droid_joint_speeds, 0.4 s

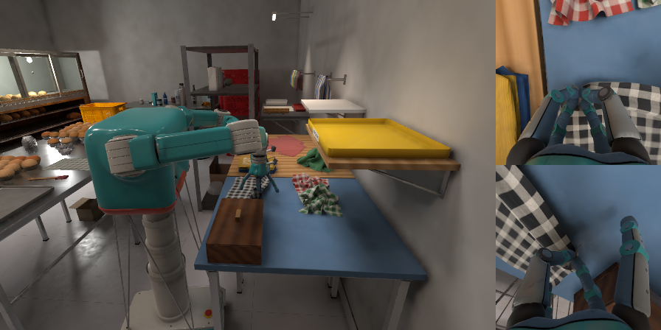R joints 99 18 -94 82 -79 71 5, 430 26 65, -1 -1 -100, -24 -97 1, 0, tips 0 -16 121, 79 0 121, 0 -6 121, -75 0 122. L joints 62 60 -68 116 -124 72 14, 489 223 50, 41 -8 -91, 46 -84 28, 3, tips 0 9 121, 6 0 123, 0 -8 123, -8 0 123. Torso joints 405. Base. Camera 327 -928 567, 6 92 -38, 100 -7 -2

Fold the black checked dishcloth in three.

[-0.06, -0.03, 0.01, -0.31, 0.03, 0.04, -0.33, 1.00, 0.000, 0.000, 0.000, 0.000, 0.000, 0.000, 0.000, 0.000, 0.000, 0.000, 0.000, 0.000, 0.23, -0.19, -0.05, -0.50, 0.54, 0.14, -0.32, 1.00, 0.000, 0.000, 0.000, 0.000, 0.000, 0.000, 0.000, -0.001, 0.003, 0.000, 0.000, 0.000, -0.002, 0.000, 0.000, 0.000]
